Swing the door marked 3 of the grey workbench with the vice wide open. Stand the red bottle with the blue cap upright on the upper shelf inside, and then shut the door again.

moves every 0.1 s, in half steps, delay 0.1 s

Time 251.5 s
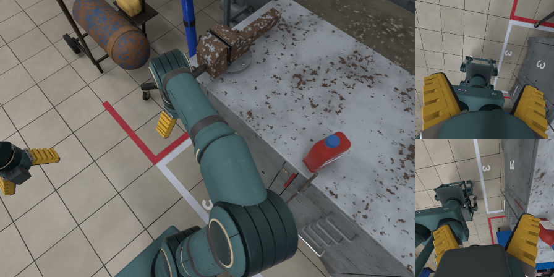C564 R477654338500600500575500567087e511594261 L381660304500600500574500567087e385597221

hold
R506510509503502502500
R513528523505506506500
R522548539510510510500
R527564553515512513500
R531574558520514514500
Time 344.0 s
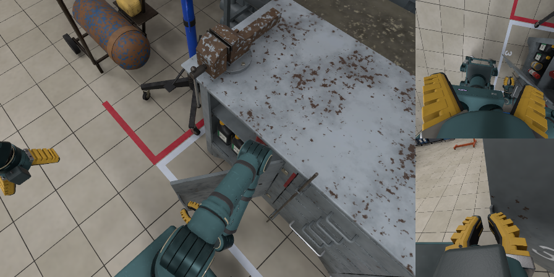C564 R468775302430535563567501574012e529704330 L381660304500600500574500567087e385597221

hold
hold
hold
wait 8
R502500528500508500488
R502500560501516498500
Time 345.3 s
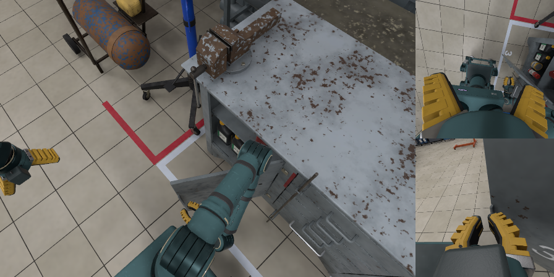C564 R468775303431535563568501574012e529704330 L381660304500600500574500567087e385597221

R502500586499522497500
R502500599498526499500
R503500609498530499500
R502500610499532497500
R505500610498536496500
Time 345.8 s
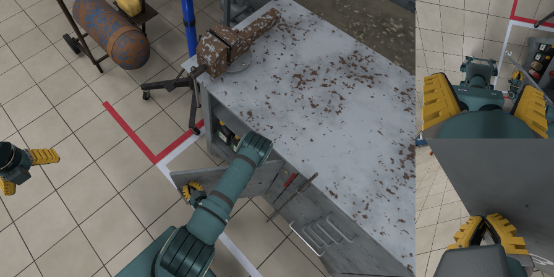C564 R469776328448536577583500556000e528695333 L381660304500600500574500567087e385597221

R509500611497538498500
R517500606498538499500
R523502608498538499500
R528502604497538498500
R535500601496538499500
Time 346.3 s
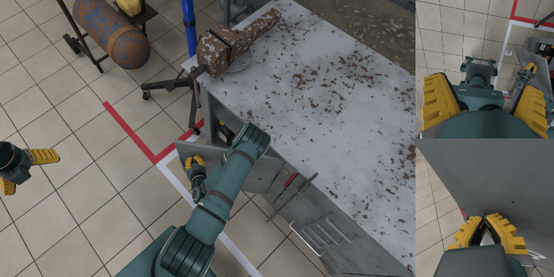C564 R473776358478538590597500524000e525687336 L381660304500600500574500567087e385597221

R541500599497540501500
R548500596498538499500e496492502
R551500591497538498500e500496500
R559500587496538499500
R562502579497536501500
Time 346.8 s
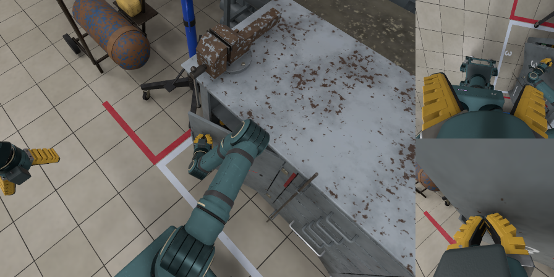C564 R486776385512541590599500487000e524684337 L381660304500600500574500567087e385596221

R563500575497536501500
R554500559497530501500e500506500
R547500544498524499500
R538502533500520500500
R523498523499514502500
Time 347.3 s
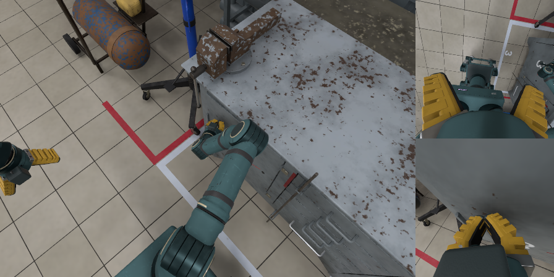C564 R501776402537543583592500460000e523685338 L381660304500600500574500567087e385597221

R498490496
R473478472
R451466454
R438456445501500498540e487476508
R433448442501500498540e485474507 Le499494502
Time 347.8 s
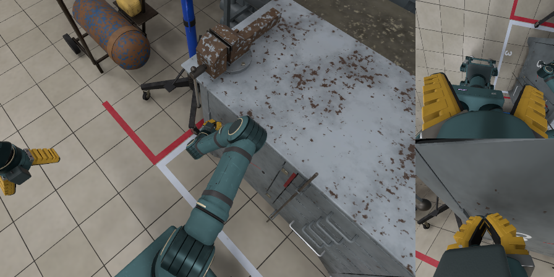C564 R495771396540543581590500456000e521681339 L381660304500600500574500567087e385597221

R438448443500502500540e483472508
R448456452500502500540e483476508
R462466467500500500540e484484506
R481482482500500500540e491492503
R495496494501500498528e497502501
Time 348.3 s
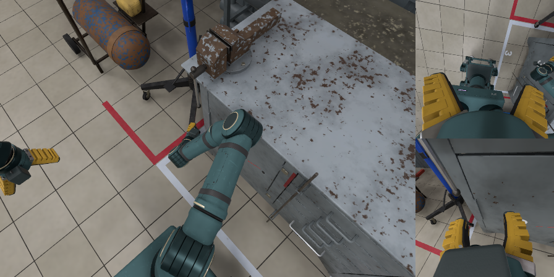C564 R482759384540543581590500456071e518674340 L381660304500600500574500567087e385596221

hold
R499498502500500500500
hold
hold
R500502500
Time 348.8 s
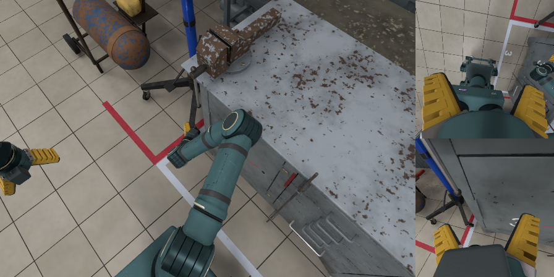C564 R481759384540543581590500455087e517674340 L381660304500600500574500567087e385597221

hold
hold
hold
hold
hold
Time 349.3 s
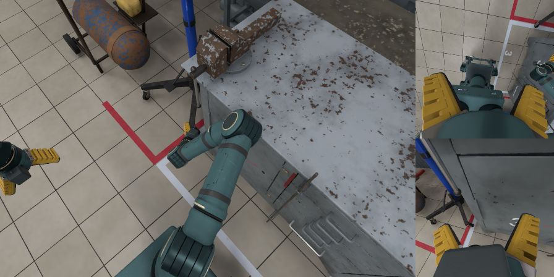C564 R481759384540543581590500455087e517674340 L381660304500600500574500567087e385597221

hold
hold
hold
hold
hold
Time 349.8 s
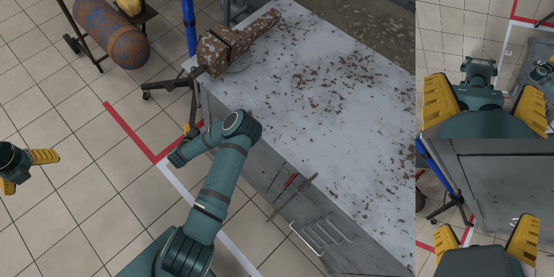C564 R481759384540543581590500455087e517674340 L381660304500600500574500567087e385597221

done
